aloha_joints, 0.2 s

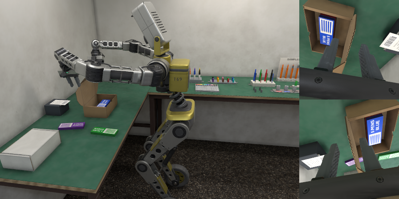R joints 102 29 -95 58 -60 89 -63, 561 -156 985, -7 38 -92, -100 -4 6, 36. L joints 103 36 -91 67 -64 91 -53, 539 176 1004, -4 -35 -94, 100 4 -6, 36. Torso joints 336. Base. Camera -189 1341 1432, 21 -90 -38, -98 -22 -3
[1.798, 0.628, -1.586, 1.176, -1.124, 1.590, -0.929, 0.33, 1.781, 0.514, -1.662, 1.004, -1.051, 1.557, -1.097, 0.33, 0.336, 0.000, 0.000, 0.000]

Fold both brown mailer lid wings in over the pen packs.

[1.757, 0.608, -1.587, 1.151, -1.134, 1.555, -0.948, 0.33, 1.786, 0.507, -1.671, 1.018, -1.066, 1.554, -1.079, 0.33, 0.336, 0.000, 0.000, 0.000]
